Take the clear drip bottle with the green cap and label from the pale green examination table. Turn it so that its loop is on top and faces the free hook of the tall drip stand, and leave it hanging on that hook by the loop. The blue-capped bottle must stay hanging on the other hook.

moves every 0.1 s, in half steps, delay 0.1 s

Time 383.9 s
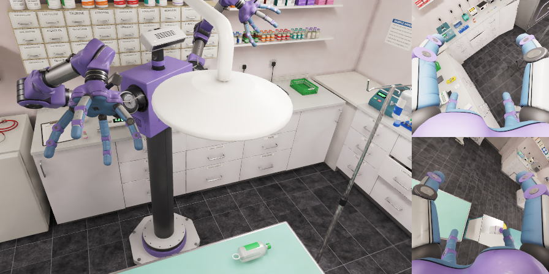C534 R436615398511557419401509493195t500390679i609500679m500609679r391500679 L590606672580560495522462410195t500610679i610500679m500390679r390500679

hold
Ri503500499r497500499
Ri513500494r487500494
Ri523500489r477500489
Ri526500486r474500486
Ri522500486r478500486
Ri516500488r484500488
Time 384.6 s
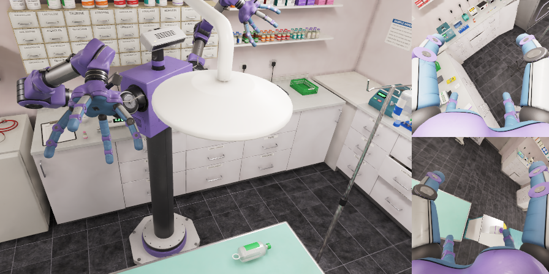C534 R436615398511557419401509493195t500390679i634500667m500609679r366500667 L590606672580560495522462410195t500610679i610500679m500390679r390500679

hold
hold
R500502500t500501500m500499500 L499502498498500501500t500499500i499500500m500501500r501500500
R504510501504502494500t500512500m500488500 L500508489494500506500t500488500i488500500m500512500r512500500
R511524502510502488500 L505514477486502514500i488500500m500512500r512500500
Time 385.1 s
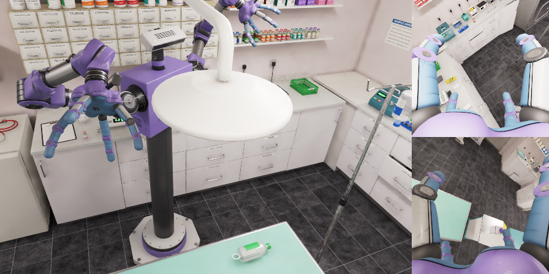C534 R437616398512557419401510493195t500391679i645500658m500609679r355500658 L590606671579561494523461411195t500609679i609500679m500391679r391500679

R523546500518504479500t500511500m500489500 L508526457475502526500t500489500i489500500m500511500r511500500
R538566499525504470500t500507499m500490499 L512536438464502536500t500494500i489500500m500511500r511500500
R552580496530504466500t500505500m500489500 L516540426458502543500t500495500i496500500m500504500r504500500
R562588490534502464500t500505500m500489500 L520540420455500546500t500495500i496500500m500504500r504500500
R571590485533498469500t500506500m500488500 L522540418455500548500t500501500
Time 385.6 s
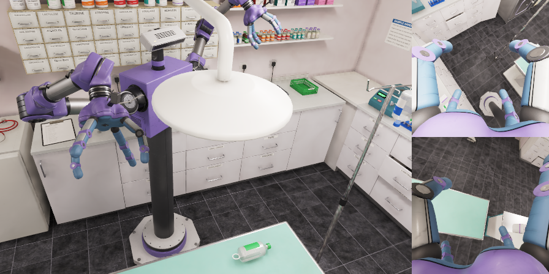C534 R446631398524568431406534501162t500407679i646500658m500589679r354500658 L592615656558577474536447423166t500593679i592500679m500408679r408500679

R574592482530494472500t500508500m500489500 L524538413457500547500t500498501i487500501m500513501r513500501
R576592481527490475500t500508500m500489500 L526538412458498549500t500499500i498500500m500503500r503500500
R579592483525486476500t500508500m500495500 L528540411456498550500t500496500i495500500m500505500r505500500
R577592483524484477500t500508500m500495500 L527542410458498549500t500485500i484500500m500516500r516500500
R576588488520482478500t500508500 L525544410458498549500t500499499i503500499m500497499r497500499
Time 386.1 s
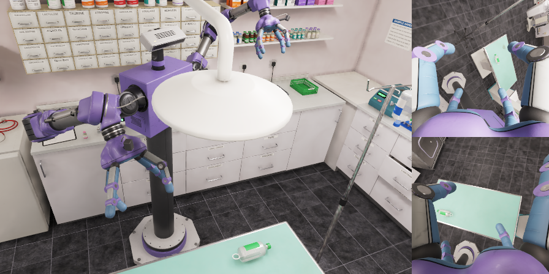C534 R467656395547575454417555506138t500418679i646500658m500575679r354500658 L597626632523580444563444446156t500590679i586500679m500414679r414500679

R571582490516484479500t500508500m500497500 L522542418463498545500
R564574494514486480500t500503500i498500501m500490499r502500501 L519538429468498541500
R559568498512486481500t500501500i500500499m500499500r500500499 L515536435471498538500
R559566498510486480500t500506499i499500501m500491499r501500501 L511536436470498536500m500498500r498500500
R556564503507488478500t500502500i502500498m500504500r498500498 L511536441470496536500
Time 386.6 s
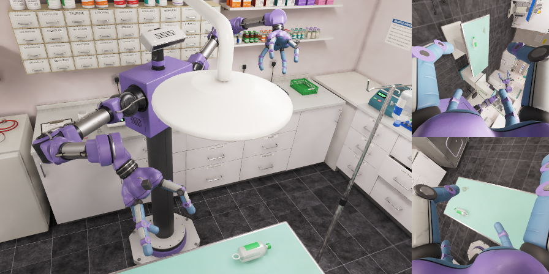C534 R485677393565570472428569504124t500426679i644500659m500569679r356500659 L601635612495563423583460462158t500589679i589500679m500411679r411500679

R553560506507490478500 L508532446473496533500
R546554505506492476500 L504528452477496530500
R544554505506492476500 L505526454478496527500
R537550508505494477500 L505524460478498527500
R538552510504496475500 L503524461478496529500
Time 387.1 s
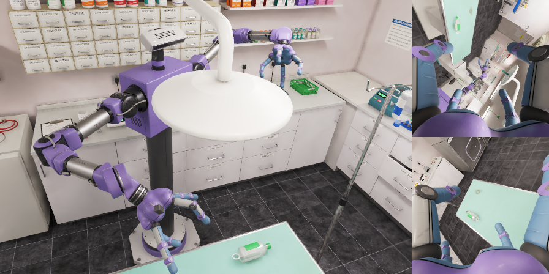C534 R498692396580557482443582503124t500428679i646500657m500572679r354500657 L602643598482541411593479471159t500590679i589500679m500411679r411500679

R537556508503500473500 L500522460478496529500
R539558514503500471500 L501522461477494530500
R537558514502502470500 L501522461477494530500
R533560516504508469500 L501522461476494534500
R526562514504512469500 L502522463477492536500
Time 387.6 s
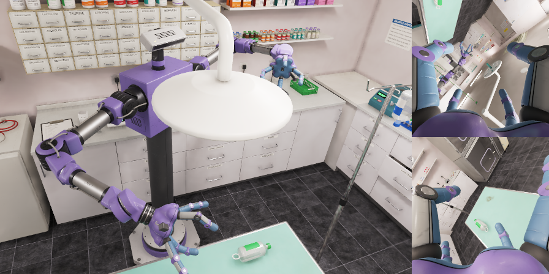C534 R509706399592536483465593506124t500428679i646500657m500572679r354500657 L602647587477517404597500477159t500590679i589500679m500411679r411500679

R522566515504518469500 L502522463474490539500
R517576519503528467500 L500522460469488545500
R509572518505530473500 L501520461472488542500
R498552513505524485500 L502514476483490529500
R497526510504516492500 L502508487490494519500
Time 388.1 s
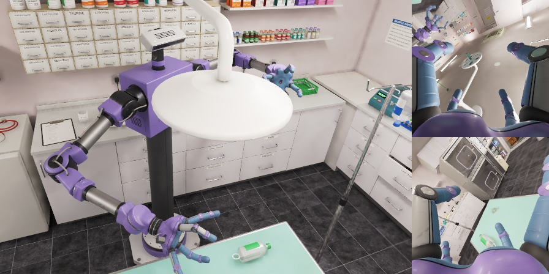C534 R513723402593512465492599514125t500428679i646500657m500572679r354500657 L602652578486486402593531482159t500590679i589500679m500411679r411500679

R496518508502512495500 L501506491492496513500
R499520509503510497500 L502506493494496513500
R498524507503510497500 L502506493494496513500
R498522507503510497500 L499506492494496513500
R499522509506512498500 L499506492494494513500
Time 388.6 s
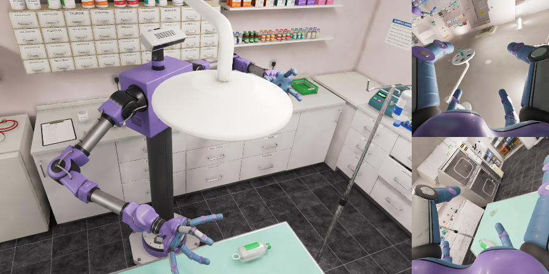C534 R512729404589509455499599517125t500428679i646500657m500572679r354500657 L603653576492478403589542483159t500590679i589500679m500411679r411500679

R500526511506514498500 L501506491493494517500
R497542522510522499500 L502512487489492529500
R498556535515530501500 L502518482484488540500
R502560546520532503500 L501522480485486546500
R509560554526530508500 L501524480485488548500
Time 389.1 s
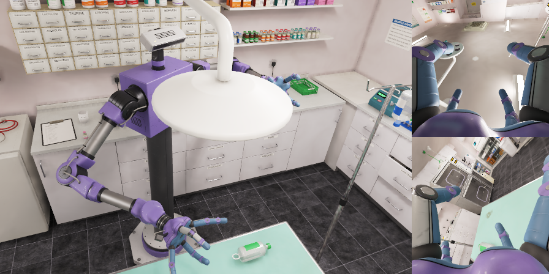C534 R511739409578513439504597525125t500428679i646500657m500572679r354500657 L604656572506469405577562484159t500590679i589500679m500411679r411500679

R519556559531526510500 L501526478488490551500
R536546564534520513500 L501528478491492552500
R547536566535514515500 L498530475495494551500
R545524554530506513500 L498524482497496539500
R531514533520502508500 L498516488501500525500
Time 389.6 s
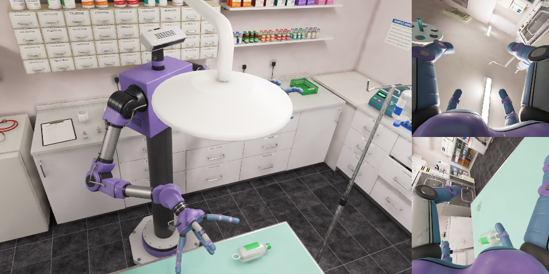C534 R519753425564538433502586551125t500428679i646500657m500572679r354500657 L604663567528468409543589482159t500590679i589500679m500411679r411500679

R521508516513500506500 L494510489503502516500
R520506514510500505500 L494510489503502514500
R522506515510500505500 L499512490500504513500
R521506516510500505500 L499510490500504513500
R520504514512500504500 L499510490500504513500
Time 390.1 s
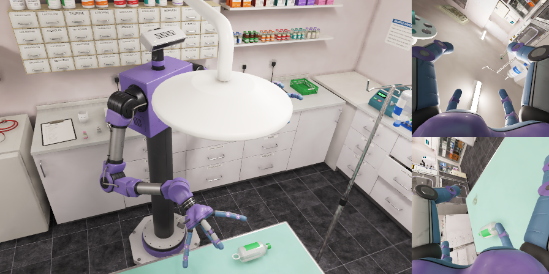C534 R526755431561550438498579561125t500428679i646500657m500572679r354500657 L603667564531474409527595482159t500590679i589500679m500411679r411500679

R520504514511500502500 L497510491501502515500
R523506517510500505500 L497510491501502515500
R538510524516498509500 L496516482504508522500
R559516534526496512500 L494526470504514535500
R572518542531496516500 L493530462506520540500
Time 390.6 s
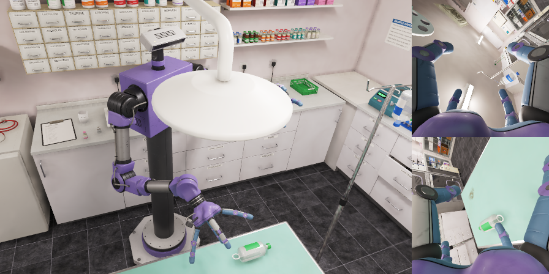C534 R533758436558560445493571570125t500428679i646500657m500572679r354500657 L602671560531480407511598483159t500590679i589500679m500411679r411500679

R577520549533496522500 L497532456507526544500
R580520552534494528500 L503534450507534544500
R576520553531494533500 L510534445505540545500
R566520553530496536500 L518534445503542544500
R548514546524496536500 L524530453501538538500
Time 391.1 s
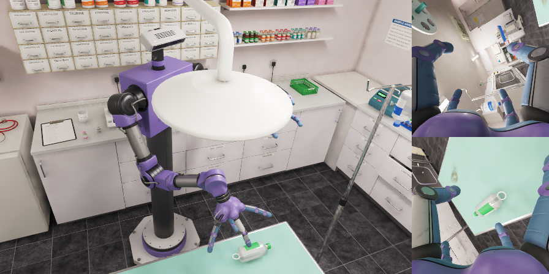C534 R553764450543584468477545586125t500428679i646500657m500572679r354500657 L602680547508493401468594491159t500590679i589500679m500411679r411500679

R533510533518496532500 L524526460500534530500
R519504523511498524500 L518518472500524519500
R509502514507500514500 L513512483500514511500
R503500508 L506506494500506506500
R501500502501500502500
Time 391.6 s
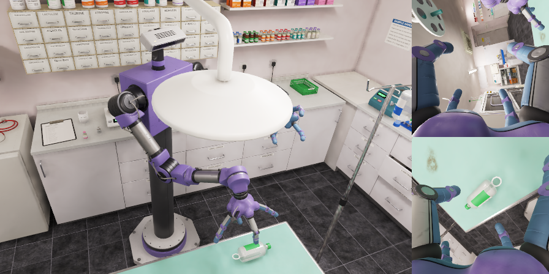C534 R559766458524595479467528590125t500428679i646500657m500572679r354500657 L606685539486492401448586500159t500590679i589500679m500411679r411500679

R500502500 L500500500
hold
hold
R501510497t500509500m500490500
R505524496t500512500m500488500
R512546492t500512500m500488500
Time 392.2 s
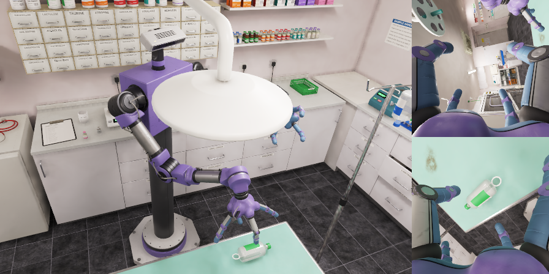C534 R559767457523595479467528590122t500429679i646500657m500571679r354500657 L606685539486492401448585501159t500590679i589500679m500411679r411500679

R517560488t500511500m500489500
R519568487t500507499i499500501m500491499r501500501
R519570487499498498500t500504500i500500501m500496500r500500501
R517566488t500507498i499500501m500491498r501500501
R513556489t500515496i495500505m500481495r505500505
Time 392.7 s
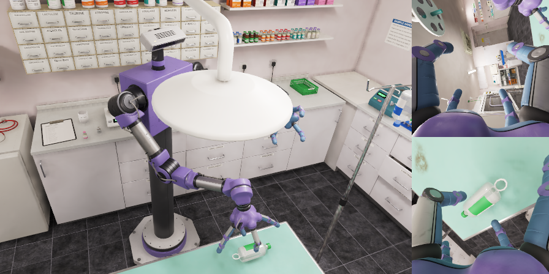C534 R563782455523595480467527590090t500445679i646500657m500555678r354500657 L606685539487492401448585500159t500590679i589500679m500411679r411500679

R512544492t500503499i499500501m500495499r501500501
R511534494t500495502i501500499m500506502r499500499
R507524495i502500498r498500498
R503514497i503500497r497500497
hold
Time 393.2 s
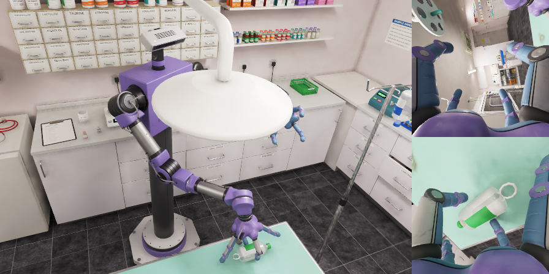C534 R566794452524595480466527590084t500447679i643500661m500551678r357500661 L606685539487492401448585500159t500590679i589500679m500411679r411500679

R500502500
Ri504500496r496500496
hold
hold
Rt500512500i503500497m500488500r497500497
hold
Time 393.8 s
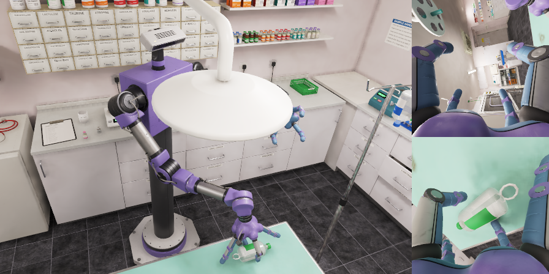C534 R566794452524595480467528590088t500446679i643500660m500554679r357500660 L606685539487492401448585500159t500590679i589500679m500411679r411500679

Rt500513500m500488500
Rt500513500m500488500
Rt500501499m500499499
Rt500506497i502500498m500490496r498500498
Rt500514492i499500501m500476489r501500501
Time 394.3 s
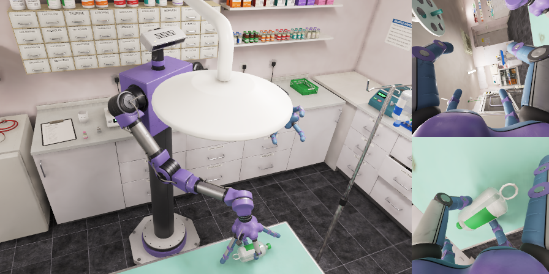C534 R566794452524595480467528590063t500460680i642500661m500543679r358500661 L606685539487492401448585500159t500590679i589500679m500411679r411500679

Rt500524488i495500504m500465482r505500504
R500492500i493500505r507500505
R500482500t500524489i492500506m500466483r508500506
R503462501i492500506r508500506
R506440504501500497500i492500505r508500505
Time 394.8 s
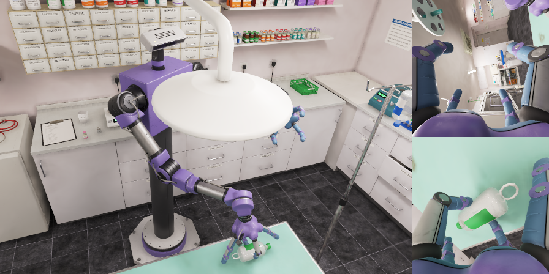C534 R566794452524595480467527590057t500463677i635500667m501540678r365500667 L606685539487492401448585501159t500590679i589500679m500411679r411500679

R508416510503498490500t500522490i494500504r506500504
R509398514507498478500i498500501r502500501
R513388519512496468500i496500502r504500502
R518384521514494461500
R520384527515494459500 L502500495
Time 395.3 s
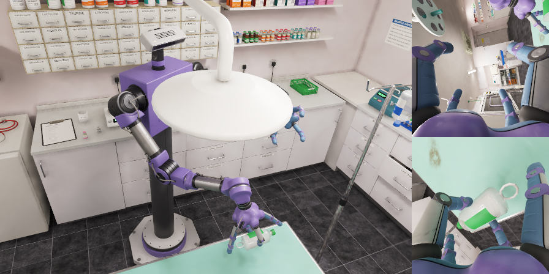C534 R568772455537591484469528591057t500463678i627500672m501540678r373500672 L606685539486492401448585501159t500590679i589500679m500411679r411500679

R523386530518494455500t500522489i496500502m498465482r504500502 L506502487502502499500
R525390529517494453500 L511504473502504499500
R525394529517494452500i496500502r504500502 L517506458502508499500
R526398531519494451500 L520506448503510501500
R527404533519492451500i497500501r503500501 L520506444503512501500
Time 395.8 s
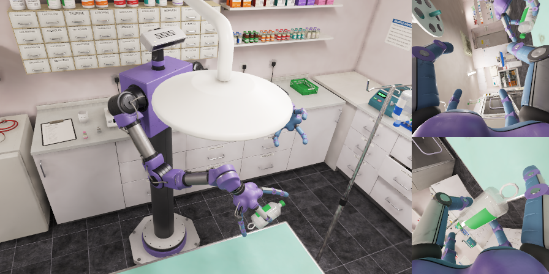C534 R576743463571571498476527593057t500463678i621500675m501540678r379500675 L608686534483493402448585503159t500590679i589500679m500411679r411500679

R529406532519492451500 L517506445503514501500
R529410532519494451500i497500501m497465482r503500501 L513506448504514501500
R528412530517494452500 L513506453504514501500
R530414530516494450500 L510504456504516501500
R532418531518494449500 L508504457504514501500
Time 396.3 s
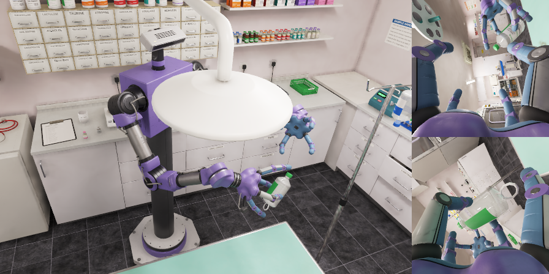C534 R584718472593535510481522596057t500463678i617500676m502540678r383500676 L612688520470495405448585512159t500590679i589500679m500411679r411500679

R532426531519494451500 L506504457504514501500
R532428529517494452500 L503502461504514501500
R534434528517494453500 L501502461504514501500
R532444525515496459500i499500501m496465482r501500500 L495502462504512501500
R526458520513496464500 L492502465504508501500
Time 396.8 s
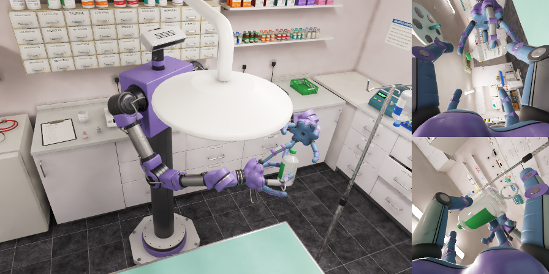C534 R593697480598491518484516597057t500463678i617500677m502540678r383500677 L612689509457498410450584522159t500590679i589500679m500411679r411500679

R522470513510498473500 L492500471502504499500
R515482507507498485500 L495500480
R510490505504500492500 L497500491
R505496502 L497498497
hold
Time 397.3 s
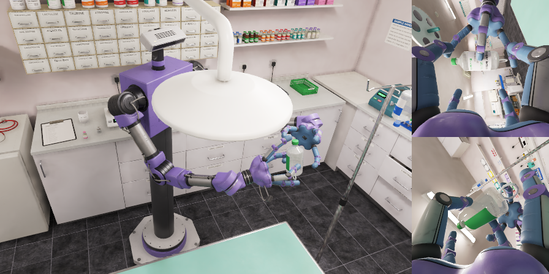C534 R599689483593469518485512598057t500463678i616500677m501540678r384500677 L610689502453499412451584525159t500590679i589500679m500411679r411500679

hold
hold
L497500491t500486500i487500500m500512500r512500500
L491500480
L483500464499502503500i487500500m500512500r512500500
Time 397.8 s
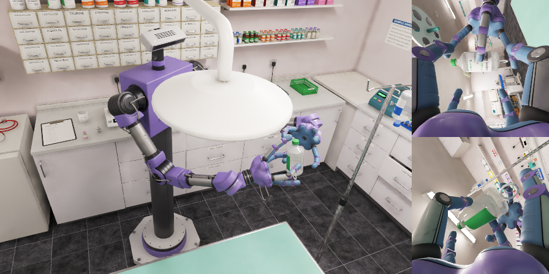C534 R599689483593469518485512598057t500463678i616500677m501540678r384500677 L610689501453499412451584525148t500583679i584500679m500416679r416500679

L477500453i487500500m500512500r512500500
L473500448499502503500t500498500i488500500m500512500r512500500
Rm495465482 L474500450t500497500i488500500m500512500r512500500
L478498457t500493500i488500500m500512500r512500500
L483498466t500489500i488500500m500512500r512500500
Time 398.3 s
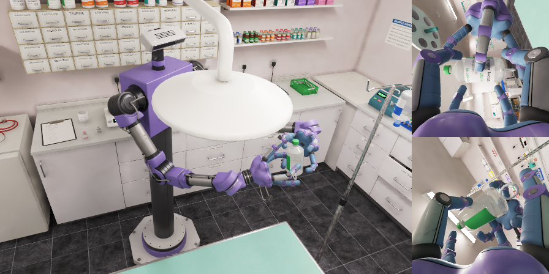C534 R599689483593469518485512598057t500463678i616500677m500540678r384500677 L604689489452498412450583525121t500574679i566500679m500433679r433500679

L488500479t500488500i488500500m500512500r512500500
L493500487t500488500i488500500m500512500r512500500
Rm499465482 L496500495t500488500i501500500m500503500r512500500
Lt500488500m500498500r499500500
Lt500496499i490499498m501509498r507501498
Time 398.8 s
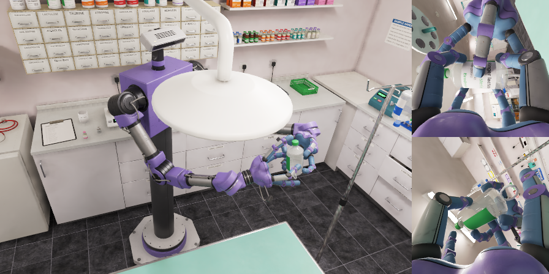C534 R599689483593469518485511598057t500463678i616500677m498540678r384500677 L602689485452498412450583525095t500559679i557501679m499444679r447499680

Lt500489496i473499492m501525492r521503492
Lt500479492i463499487m501539485r536503485
Lt500476492i463498486m502539485r538502485
Li465496487m503535487
R497498499t500511495m499482493 Lr534504487
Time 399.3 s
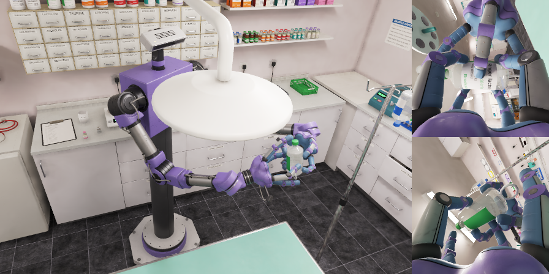C534 R599689483593469518485512598056t500463678i616500677m499539677r384500677 L601689485452498412450583525086t500556678i552503678m497450677r451498677

Rt500499500m500500501 Li465495487m504532488r533505487
R496500499t500498500m500502500
R496500499t500496500m500504500 Li465494487m505532488r533506487
R489504498500500500500t500488500i509500496m498510499r491500496 L504490505499500498500
R475510494t500476501i517500490m499525500r481500490 L512474510501500496500
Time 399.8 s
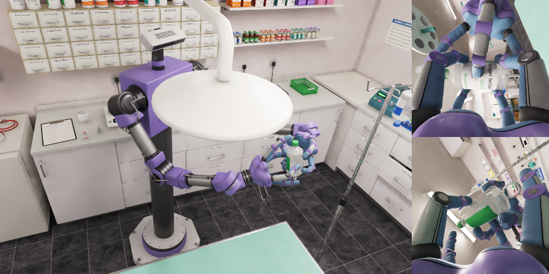C534 R598689483593469518485512598064t500460678i616500677m500543678r384500677 L601689485452498412450583525085t500556678i552503678m497451677r450498678

R449520488t500478501i517500490m500522501r480500488 L521448518503498484500
R423528485i514500491m501515501r482500488 L530418525508496468500t500477493i466492487m507530488r534506486
R411532483t500494500i515500489r487500490 L533398527510496456500
R418528485i512500491m500501500r490500493 L531396523512496451500
R438520486i508500493r494500495 L528400518514496450500
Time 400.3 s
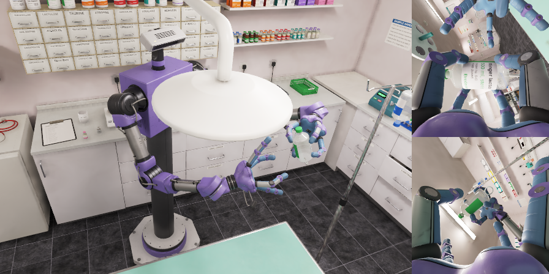C534 R581695480594470518485512598110t500436679i640500663m500565679r359500661 L608672490455514412472591529085t500556678i552503678m497451677r451499678

R459512491 L524402515513496448500i466491486m508530488r534507486
R477506495i503500497 L522404513512496449500
Ri504500496 L520408510512494449500r533508486
L520410508513494448500
Ri505500496 L518410508513494448500
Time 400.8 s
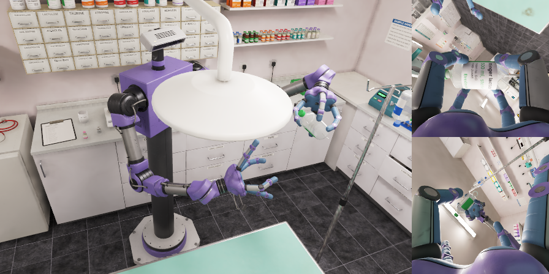C534 R573698478593469518485512598111t500435679i643500661m500565679r354500658 L615649493472542414514591539085t500556678i552503678m497451677r451499677

L517412507512496449500i465490486m509530488r533509486
L517416505512496449500
Ri501500499 L517420505513494448500
L517422505512494449500
L516424503512494449500i465489486m510530488r533510486
